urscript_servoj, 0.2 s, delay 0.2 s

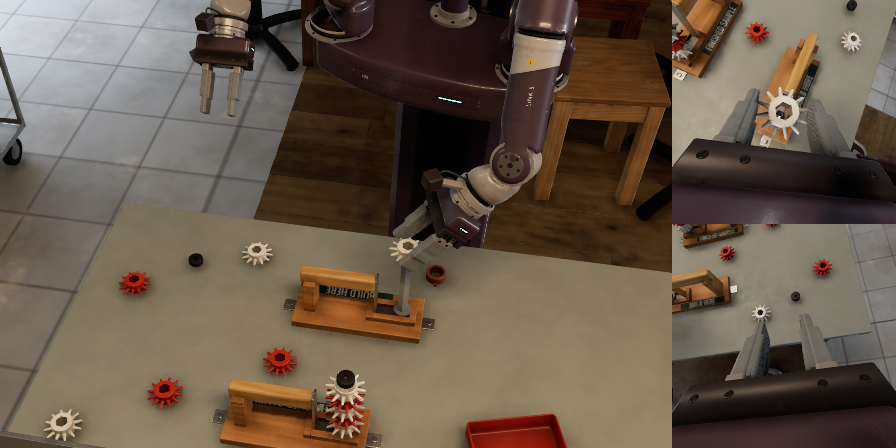R joints 44 -15 49 127 -82 -37 -151, 352 -289 1104, 67 18 -72, 26 -97 0, 36. L joints 9 9 58 86 -102 -40 -138, 472 115 1042, 34 -57 -74, -87 -50 -1, 55. Torso joints 820. Base. Camera 1346 386 2001, -65 -29 -71, -42 91 1
servoj([0.7752, -0.2628, 0.8516, 2.2083, -1.4291, -0.6450, -2.6309]) # right
rq_move(156) # right
servoj([0.1631, 0.1492, 1.0111, 1.4974, -1.7801, -0.6900, -2.4077]) # left
rq_move(105) # left
set_torso([0.820])
set_base([0.000, 0.000, 0.0000])

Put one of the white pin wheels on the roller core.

servoj([0.1615, 0.1994, 1.0807, 1.4329, -1.7014, -0.6746, -2.5093]) # left
rq_move(131) # left
set_base([0.000, 0.000, -0.0005])
